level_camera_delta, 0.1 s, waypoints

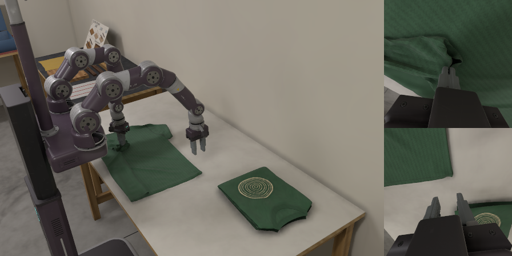R -29 978 1489, 0 100 0, 84 0 54, 37. L -448 1089 1770, 0 100 -1, 90 0 -43, 2. Base. Camera 1137, -3 50 87, 100 6 0

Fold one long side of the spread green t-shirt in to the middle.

R500500500501501500500 L515501522501482500498 B501500500
